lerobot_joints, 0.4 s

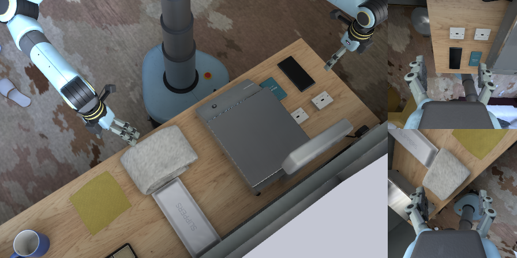R joints -5 58 99 63 -70 56, 425 -488 194, 32 12 -94, -71 -63 -32, 104. L joints 49 0 56 0 -105 0, 615 241 231, 0 0 -100, 0 -100 0, 104. Torso joints 609. Camera 881 -519 1262, -30 21 -93, 57 82 0
{"right_j1.pos": -5.2, "right_j2.pos": 58.1, "right_j3.pos": 99.1, "right_j4.pos": 62.5, "right_j5.pos": -69.9, "right_j6.pos": 56.4, "right_grip.pos": 100, "left_j1.pos": 49.3, "left_j2.pos": 0.0, "left_j3.pos": 55.6, "left_j4.pos": -0.1, "left_j5.pos": -104.6, "left_j6.pos": 0.0, "left_grip.pos": 100, "t1.pos": 609.0}

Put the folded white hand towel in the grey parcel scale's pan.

{"right_j1.pos": -1.3, "right_j2.pos": 45.7, "right_j3.pos": 95.8, "right_j4.pos": 53.9, "right_j5.pos": -74.8, "right_j6.pos": 60.1, "right_grip.pos": 100, "left_j1.pos": 49.3, "left_j2.pos": 0.0, "left_j3.pos": 55.5, "left_j4.pos": 0.0, "left_j5.pos": -104.6, "left_j6.pos": 0.0, "left_grip.pos": 100, "t1.pos": 609.1}
